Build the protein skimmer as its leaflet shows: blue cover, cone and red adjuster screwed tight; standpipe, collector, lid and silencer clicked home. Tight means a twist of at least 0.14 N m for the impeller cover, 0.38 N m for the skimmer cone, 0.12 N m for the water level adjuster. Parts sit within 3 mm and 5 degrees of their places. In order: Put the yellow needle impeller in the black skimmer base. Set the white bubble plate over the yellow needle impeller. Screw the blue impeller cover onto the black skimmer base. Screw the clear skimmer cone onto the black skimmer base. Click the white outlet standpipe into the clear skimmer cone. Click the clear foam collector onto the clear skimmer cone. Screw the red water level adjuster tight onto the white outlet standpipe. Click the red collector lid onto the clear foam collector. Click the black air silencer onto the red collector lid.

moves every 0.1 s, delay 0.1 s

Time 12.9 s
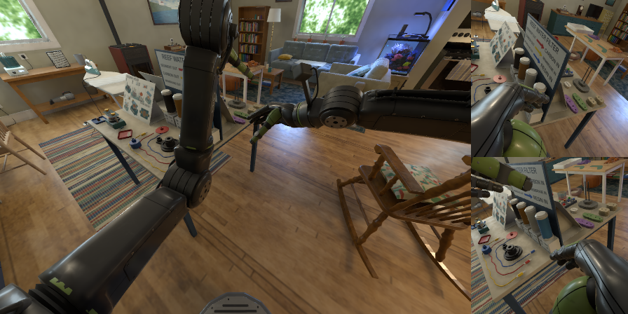C541 R510561351424565500499499600096t515488623i521606624m504606625r487607622l472604602e610522283 L498527373555562556571500430096t515512623i521394624m504394625r487393622l472396602e471568306 E500542

hold
hold
hold
R499499499
B501499500
B503497501
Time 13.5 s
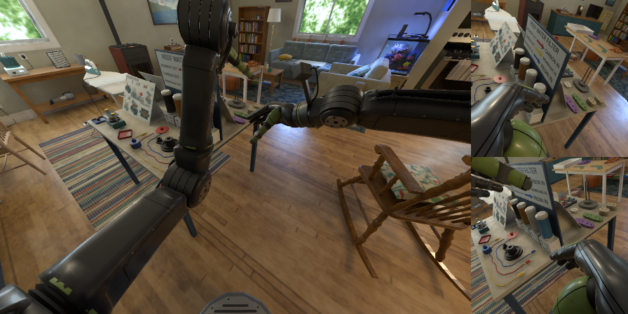C541 R510560351424565500499499600096t515488623i521606624m504606625r487607622l472604602e610522283 L497527373555562556571500430096t515512623i521394624m504394625r487393622l472396602e471567307 E500542

B505495502
B508492503
B511489504
B514487505
B516484506
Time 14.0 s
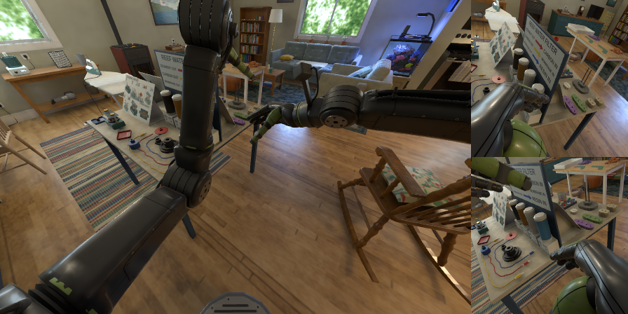C541 R510560351424565500499499600096t515488623i521606624m504606625r487607622l472604602e610522283 L497527373555562556571500430096t515512623i521394624m504394625r487393622l472396602e471567306 E500542

B518481507
B521479508
B524477509
B526475510
B528472511
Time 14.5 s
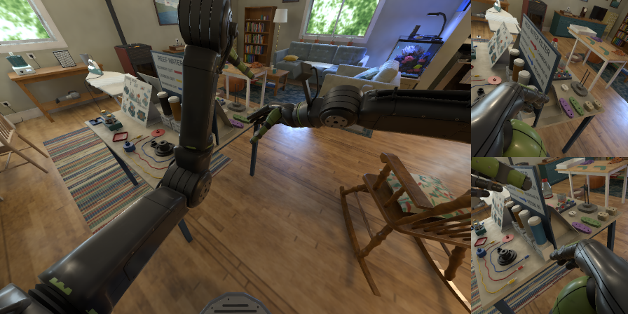C541 R510560351424565500499499600096t515488623i521606624m504606625r487607622l472604602e609522282 L497526373555562556571500430096t515512623i521394624m504394625r487393622l472396602e471567306 E500542

B531470511
B533468512
B535466513
B537463514
B540461515
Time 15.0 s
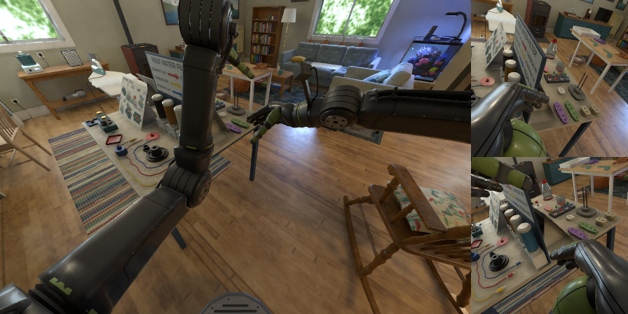C541 R510560351424565500499499600096t515488623i521606624m504606625r487607622l472604602e608522281 L497527373555562556571500430096t515512623i521394624m504394625r487393622l472396602e470567305 E500542

B541460515
B542459515
B544457516
B546456517
B548454518
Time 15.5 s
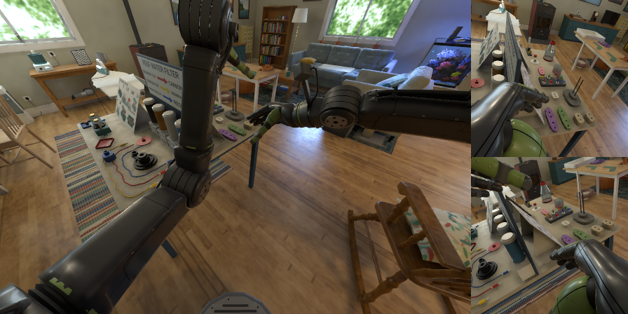C541 R510560351424565500499499600096t515488623i521606624m504606625r487607622l472604602e608522280 L497526373555562556571500430096t515512623i521394624m504394625r487393622l472396602e470567305 E500542

B548453518
B550452518
B551451519
B552450519
B553449520
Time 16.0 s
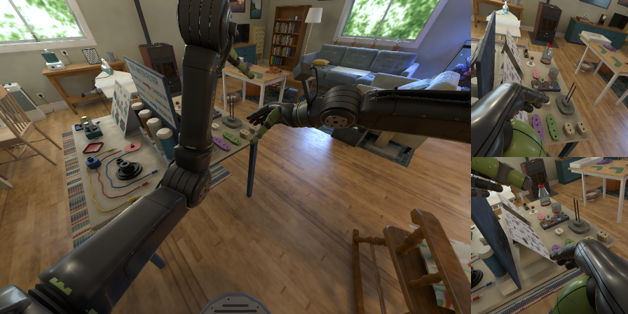C541 R510560351424565500499499600096t515488623i521606624m504606625r487607622l472604602e607522280 L497527373555562556571500430096t515512623i521394624m504394625r487393622l472396602e469567304 E500542

B553449520
B553448520
B554448520
B555448520
B555448520
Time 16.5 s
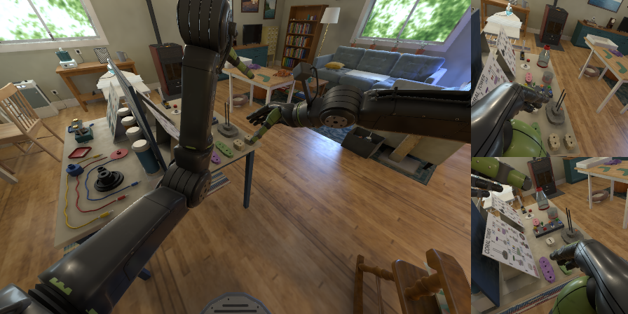C541 R510560351424565500499499600096t515488623i521606624m504606625r487607622l472604602e607522280 L497526373555562556571500430096t515512623i521394624m504394625r487393622l472396602e469567304 E500542

B554447520
B554447520
B554448520
B554448520
B553449519
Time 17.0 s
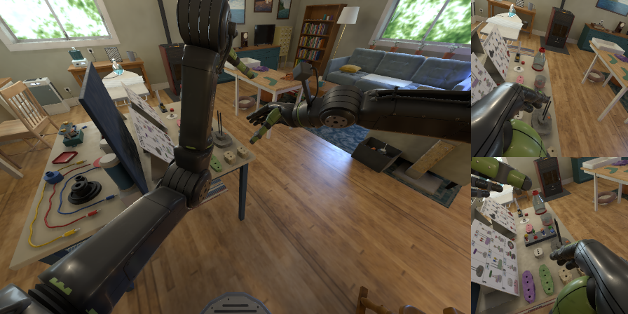C541 R510560351424565500499499600096t515488623i521606624m504606625r487607622l472604602e607522280 L497526373555562556571500430096t515512623i521394624m504394625r487393622l472396602e469567304 E500542

B553449519
B552450519
B550452519
B549453518
B548453518
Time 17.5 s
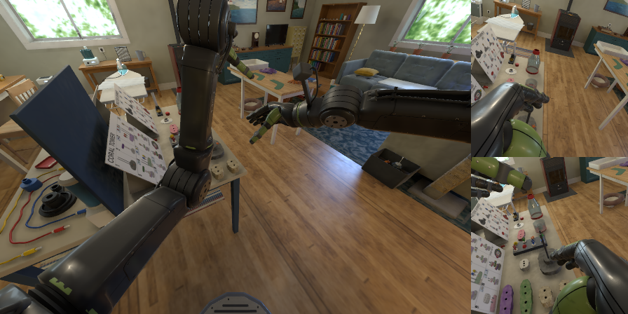C541 R510560351424565500499500600096t515488623i521606624m504606625r487607622l472604602e607522279 L497527373555562556571500430096t515512623i521394624m504394625r487393622l472396602e469567304 E500542

B547454518
B545456517
B544458516
B542460515
B540461514
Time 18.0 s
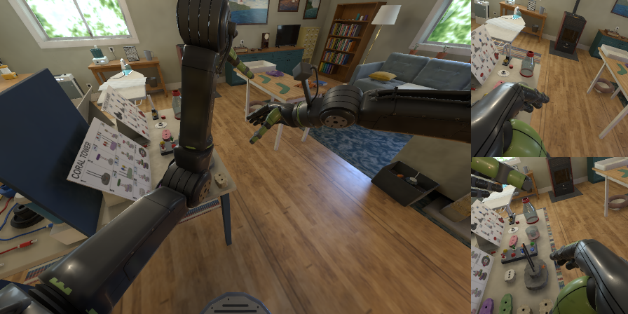C541 R510560351424565500499499600096t515488623i521606624m504606625r487607622l472604602e607522280 L497527373555562556571500430096t515512623i521394624m504394625r487393622l472396602e469567304 E500542

B537463514
B536464514
B534467513
B532469512
B530471511
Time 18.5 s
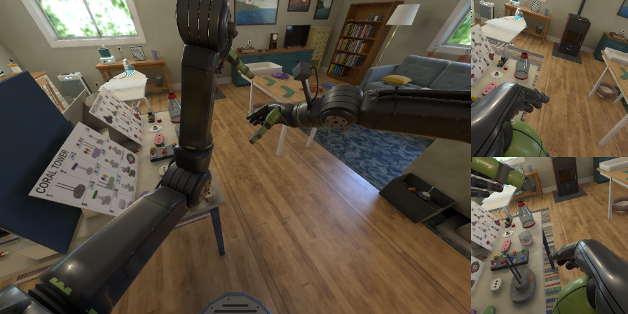C541 R510560351424565500499499600096t515488623i521606624m504606625r487607622l472604602e608522281 L497527373555562556571500430096t515512623i521394624m504394625r487393622l472396602e469567305 E500542

B527473510
B525476509
B522478508
B520480507
B517483507
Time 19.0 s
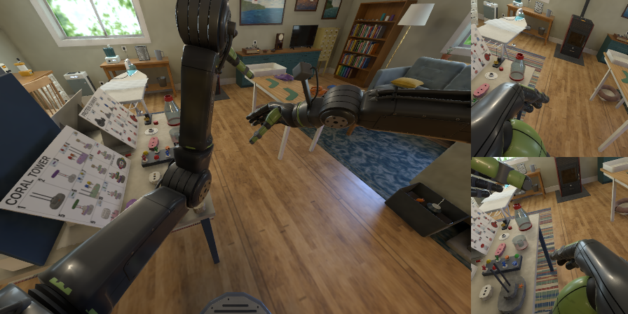C541 R510560351424565500499499600096t515488623i521606624m504606625r487607622l472604602e608522281 L497527373555562556571500430096t515512623i521394624m504394625r487393622l472396602e470567305 E500542

B515486506
B512488505
B509491503
B507493502
B504496501
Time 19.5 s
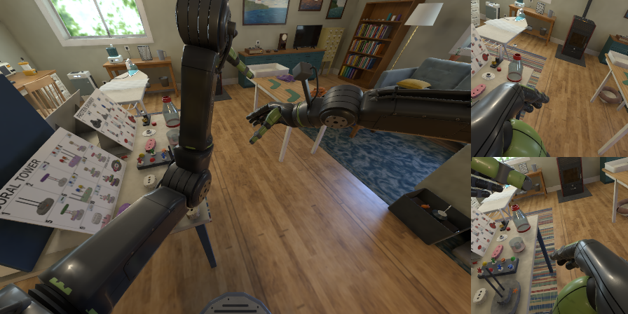C541 R510560351424565500499499600096t515488623i521606624m504606625r487607622l472604602e609522282 L497527373555562556571500430096t515512623i521394624m504394625r487393622l472396602e471567306 E500542

hold
B501498502
B504496504
B506493507
B508490509
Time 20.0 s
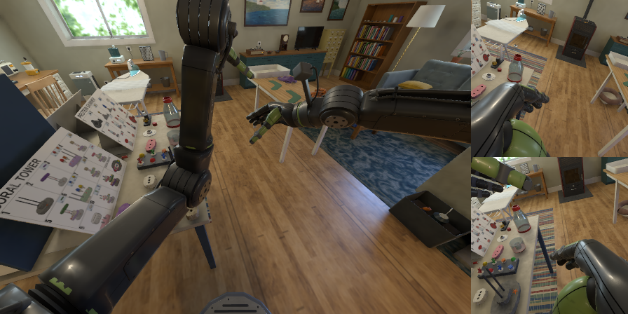C541 R510560351424565500499499600096t515488623i521606624m504606625r487607622l472604602e610522283 L497526373555562556571500430096t515512623i521394624m504394625r487393622l472396602e472567307 E500542

B510488512
B513485515
B515482517
B517480520
B519478522
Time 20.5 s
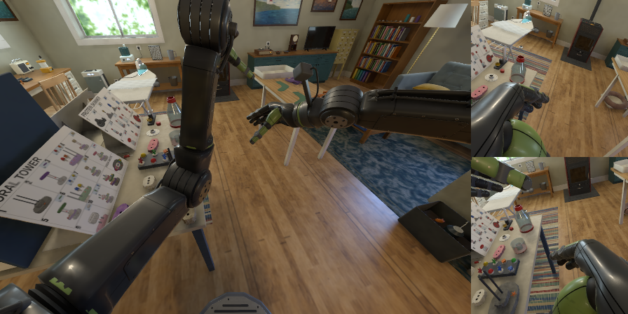C541 R510560351424565500499499600096t515488623i521606624m504606625r487607622l472604602e609522282 L497527373555562556571500430096t515512623i521394624m504394625r487393622l472396602e471567306 E500542

B522475524
B524473527
B526471530
B528468532
B530466534
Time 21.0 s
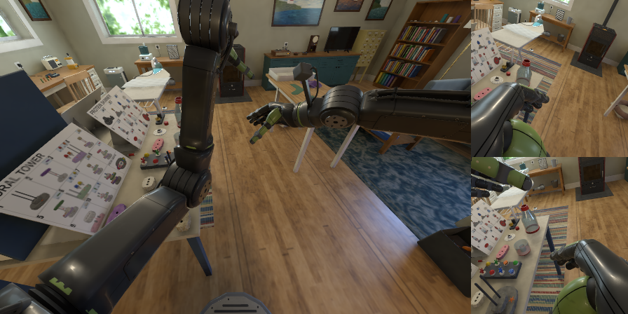C541 R510560351424565500499499600096t515488623i521606624m504606625r487607622l472604602e609522281 L497527373555562556571500430096t515512623i521394624m504394625r487393622l472396602e471567306 E500542

B531464536
B533462538
B535460539
B538458542
B539457544
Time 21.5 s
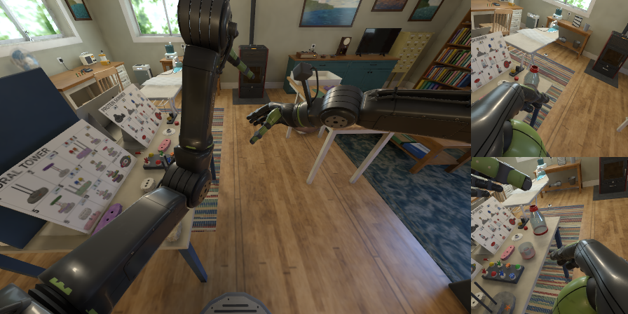C541 R510560351424565500499499600096t515488623i521606624m504606625r487607622l472604602e608522280 L497526373555562556571500430096t515512623i521394624m504394625r487393622l472396602e470567306 E500542

B540455545
B542454546
B543453548
B545451550
B545450551
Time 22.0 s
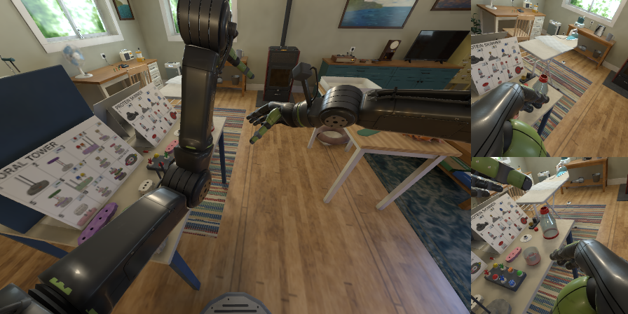C541 R510560351424565500499499600096t515488623i521606624m504606625r487607622l472604602e608522279 L497526373555562556571500430096t515512623i521394624m504394625r487393622l472396602e470567305 E500542

B547448552
B548447553
B549447554
B550446555
B550446555
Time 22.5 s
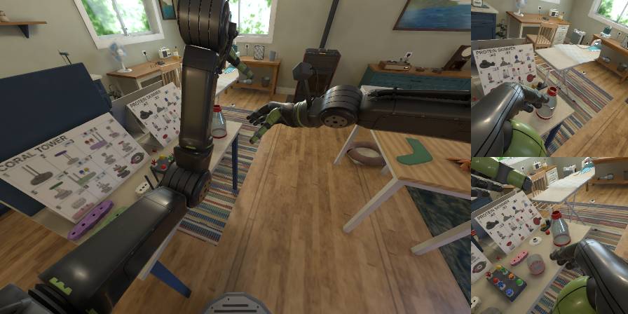C541 R510560351424565500499499600096t515488623i521606624m504606625r487607622l472604602e607522279 L497527373555562556571500430096t515512623i521394624m504394625r487393622l472396602e470567305 E500542

B550445556
B550445556
B551445556
B551444557
B552443558
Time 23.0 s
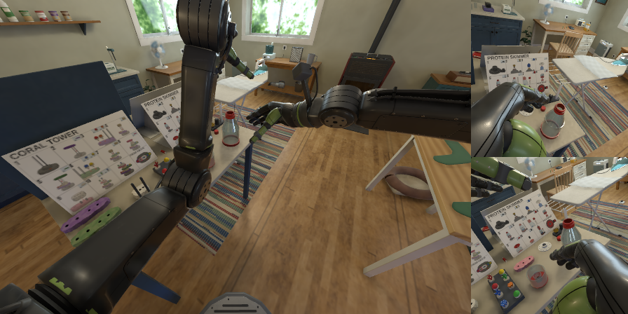C541 R510560351424565500499499600096t515488623i521606624m504606625r487607622l472604602e607522279 L497526373555562556571500430096t515512623i521394624m504394625r487393622l472396602e469567305 E500542

B551444557
B552444557
B550445556
B550445556
B550446555
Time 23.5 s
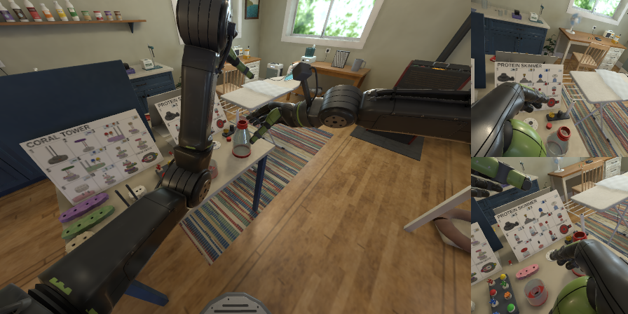C541 R510560351424565500499499600096t515488623i521606624m504606625r487607622l472604602e607522278 L497527373555562556571500430096t515512623i521394624m504394625r487393622l472396602e469567305 E500542

B549447554
B549446554
B547448552
B547449552
B546450551
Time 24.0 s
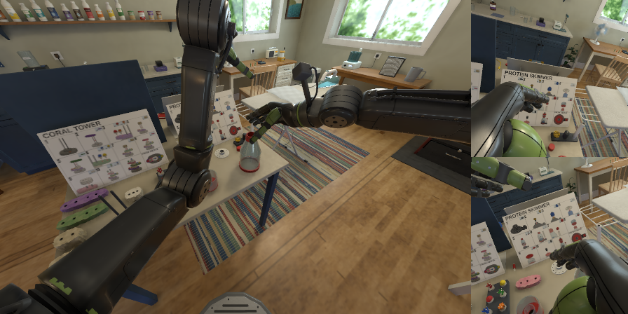C541 R510560351424565500499499600096t515488623i521606624m504606625r487607622l472604602e607522279 L497527373555562556571500430096t515512623i521394624m504394625r487393622l472396602e469567305 E500542

B544452549
B542453548
B541454547
B540455545
B539457543
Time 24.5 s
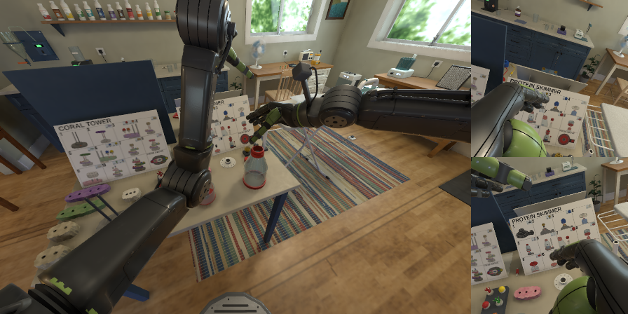C541 R510560351424565500499499600096t515488623i521606624m504606625r487607622l472604602e608522279 L497526373555562556571500430096t515512623i521394624m504394625r487393622l472396602e470567305 E500542

B537459541
B535461539
B533462538
B531464536
B529467533
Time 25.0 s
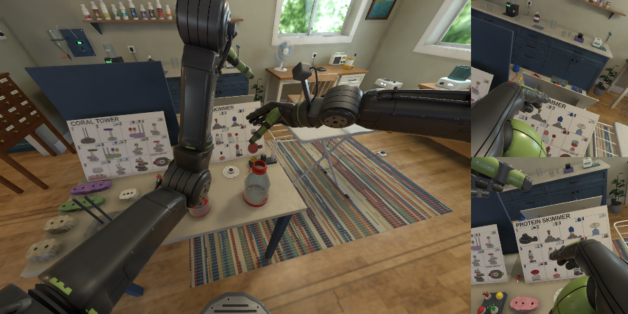C541 R510560351424565500499499600096t515488623i521606624m504606625r487607622l472604602e608522280 L497527373555562556571500430096t515512623i521394624m504394625r487393622l472396602e470567305 E500542

B527469531
B526471529
B524473526
B521476524
B518478522
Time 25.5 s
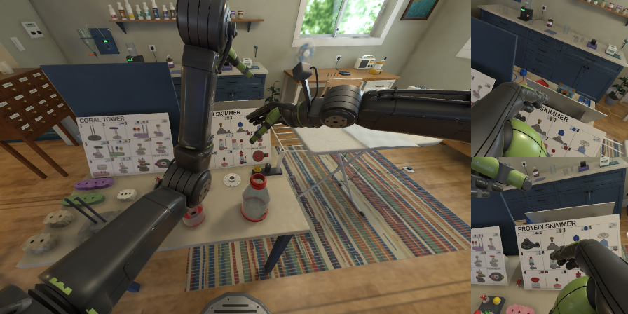C541 R510560351424565500499499600096t515488623i521606624m504606625r487607622l472604602e608522281 L497527373555562556571500430096t515512623i521394624m504394625r487393622l472396602e470567305 E500542

B517480519
B514483516
B512486514
B510489512
B508491509
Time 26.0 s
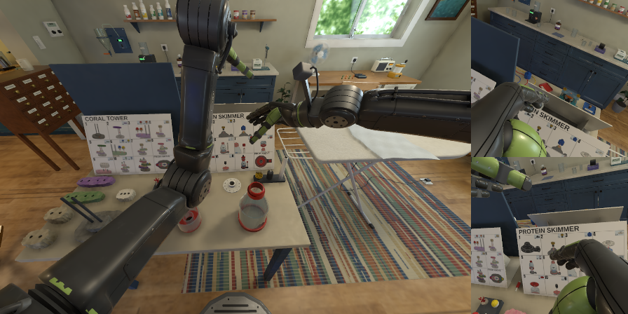C541 R510560351424565500499499600096t515488623i521606624m504606625r487607622l472604602e609522282 L497527373555562556571500430096t515512623i521394624m504394625r487393622l472396602e471567306 E500542

B505494506
B503497503
hold
hold
hold
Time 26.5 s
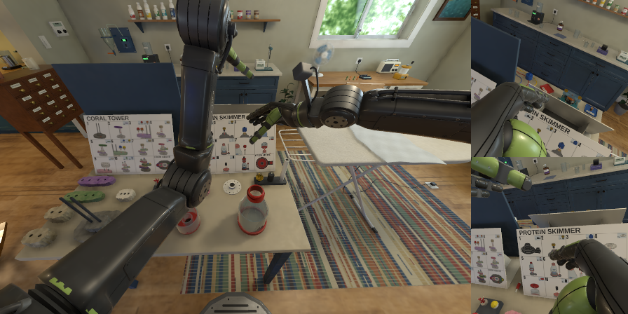C541 R510560351424565500499499600096t515488623i521606624m504606625r487607622l472604602e610522283 L497527373555562556571500430096t515512623i521394624m504394625r487393622l472396602e471567306 E500542

hold
hold
hold
Ri499500500m500487500r500495501
Ri496500500m500461491r500472499l501485506
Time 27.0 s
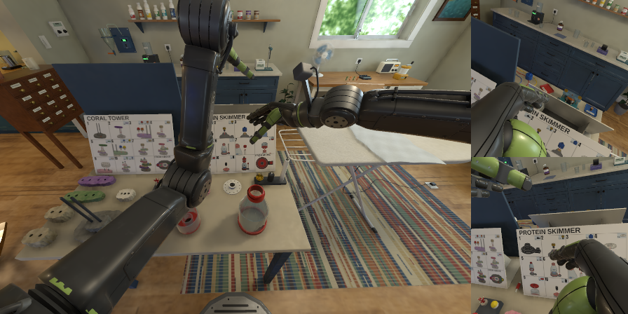C541 R510560351424565500499499600096t515488623i521606624m504606625r487607622l472604602e610522283 L497527373555562556571500430096t515512623i521394624m504394625r487393622l472396602e471567306 E500542

Ri495500500m501443468r501440477l505454502
Ri495500500m502452453r502440452l507436478
Rm502475459r504464447l506451454
Rm501494478r503491466l504479458
Rr500500487l501499479
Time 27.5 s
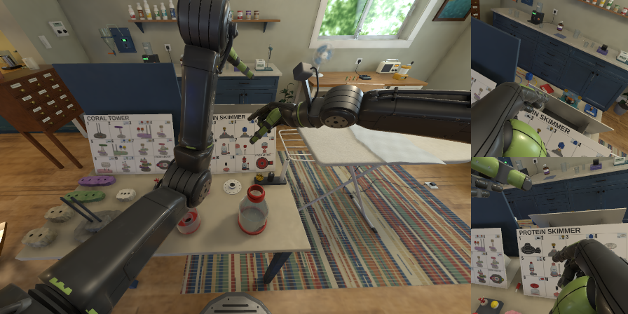C541 R510560351424565500499499600072t515488623i515605624m506544578r490540573l478537574e610522283 L497527373555562556571500430096t515512623i521394624m504394625r487393622l472396602e471567307 E500542

Rm500500498l500501493
Rl500501497
Rl500501497 Li499500500m500513500r500505501
Li496500500m500539491r500528499l501515506
Li495500500m501557468r501560478l505546502
Li495500500m502548453r502560452l507564478
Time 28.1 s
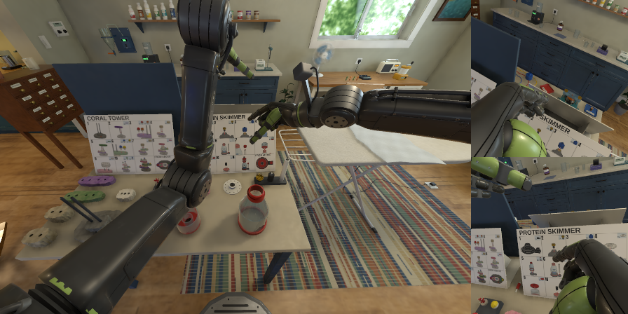C541 R510560351424565500499499600072t515488623i515605624m506544574r490540566l478539560e610522283 L497527373555562556571500430090t515512623i519395624m504420622r487411622l472404606e471567307 E500542

Lm502524459r503536447l506549454
Lm501506478r502509465l503521458
Ll500500478
Ll500499493
Lr500500499l500499497
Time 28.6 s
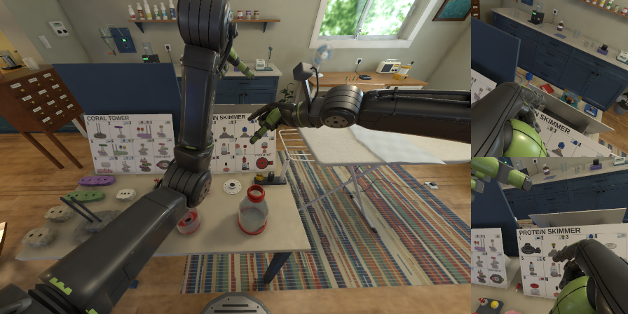C541 R510560351424565500499499600072t515488623i515605624m506544574r490540566l478539560e610522283 L497527373555562556571500430072t515512623i515395624m506456575r490460567l478461563e471567307 E500542

Ll501500498
hold
Ll501500499
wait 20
R504505498500502500500 L499499501506500499500t500497501i500502501
R512513498500504500500 L499499503514500498500t500495501i500505501e491521498
R524525498500508500500 L499501507526499497500e475539496
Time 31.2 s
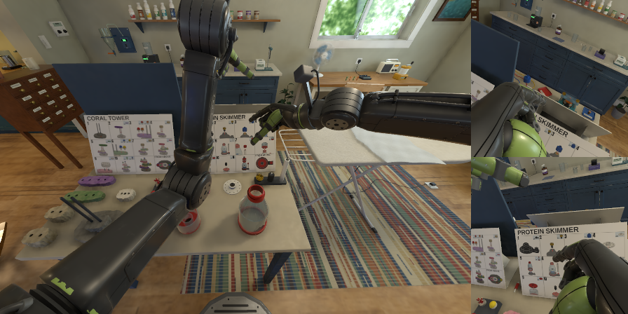C541 R512562351424565501501499600072t515488623i515605624m506544574r490540566l478539560e610522283 L497526374555558560571504430070t515511623i515395624m506456575r490460566l479461560e471569306 E500542

R533535499500511501500 L498503511536498496500t500495501i500509502m500500499e456550494
R536540499500513501500 L497510511542496494500t500486503i500517502m500500497r500500497l500500498e441553489
R534538498500512500500 L497518508543496493500t500496501i500503501m500500499r500500499l501500500e445549481
R523525498500508500500 L500523503538500496500t500491501i500507501m500500499r500500499l500500499e460541477
R513514499500505500500 L502525499532503499500t500503498i500494498m500500501r500500502l500500501e469529480
